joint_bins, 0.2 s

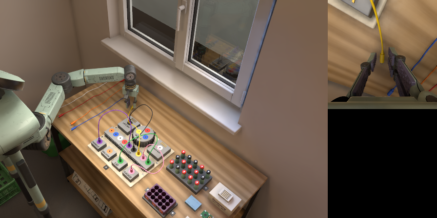R joints -43 93 88 80 87 92 114, 819 31 827, 0 0 -100, -48 88 0, 28. Torso joints 617. Base. Camera -35 -1012 2170, 52 47 -71, 70 -71 4

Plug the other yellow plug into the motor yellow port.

128 125 131 128 131 125 134 46 128 128 128 128
